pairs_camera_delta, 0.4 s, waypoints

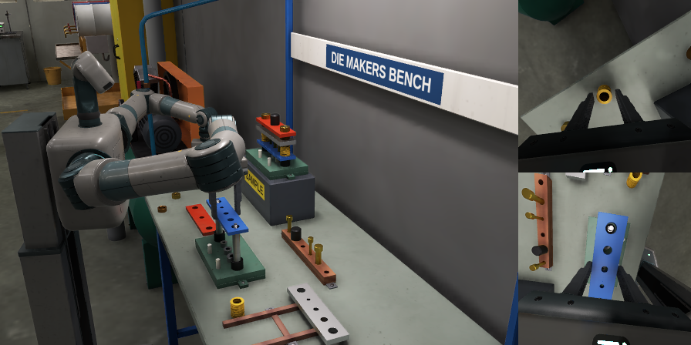R -98 117 1532, 2 93 36, -94 14 -32, 60. L -200 25 2127, 2 93 36, 100 0 -5, 52. Base. Camera 832, -2 -93 -36

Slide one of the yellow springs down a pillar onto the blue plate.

R: position x=+1 y=+54 z=+21 grip=-10 | L: position x=+0 y=+7 z=+3 rotation rx=+0.0 ry=+0.0 rz=+0.1 grip=-37 | base forward=+0 left=+0 turn_left=+0.0
